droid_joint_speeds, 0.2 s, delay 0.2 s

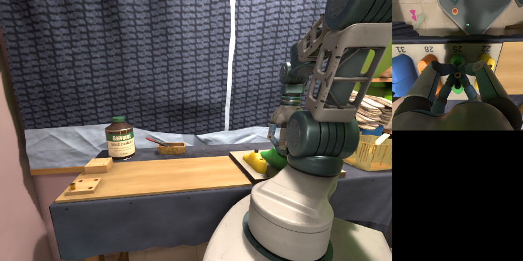R joints 103 -37 -24 142 1 62 -61, 103 -338 98, -1 1 -100, 100 -8 -1, 5, tips 0 -12 157, 13 0 156, 0 12 156, -12 0 156. Torso joints 447. Base. Camera 55 339 324, 51 -82 -25, -85 -53 1

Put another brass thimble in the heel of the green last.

[0.00, 0.01, 0.04, 0.05, 0.00, -0.09, -0.01, 1.00, 0.000, 0.000, 0.000, 0.000, 0.000, 0.000, 0.000, 0.000, 0.000, 0.000, 0.000, 0.000, 0.000, 0.000, 0.000, 0.00]
